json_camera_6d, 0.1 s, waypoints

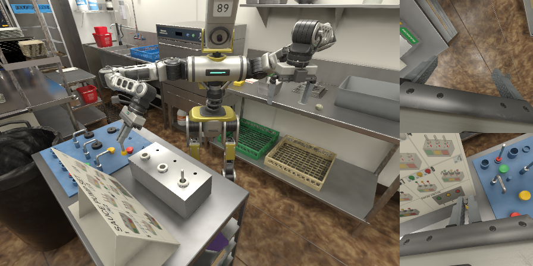R -309 24 753, -51 86 9, -63 -44 64, 9. L 301 -113 666, 0 83 55, 100 -2 4, 110. Base. Camera 646, 0 -83 -55
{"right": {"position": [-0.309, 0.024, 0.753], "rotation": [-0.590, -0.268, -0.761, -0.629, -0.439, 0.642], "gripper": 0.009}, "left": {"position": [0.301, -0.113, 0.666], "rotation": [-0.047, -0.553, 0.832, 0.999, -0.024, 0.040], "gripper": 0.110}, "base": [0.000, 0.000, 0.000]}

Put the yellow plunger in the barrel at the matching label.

{"right": {"position": [-0.212, 0.040, 0.718], "rotation": [-0.588, -0.267, -0.763, -0.632, -0.437, 0.640], "gripper": 0.000}, "left": {"position": [0.301, -0.114, 0.666], "rotation": [-0.046, -0.553, 0.832, 0.999, -0.023, 0.040], "gripper": 0.110}, "base": [0.000, 0.000, 0.000]}
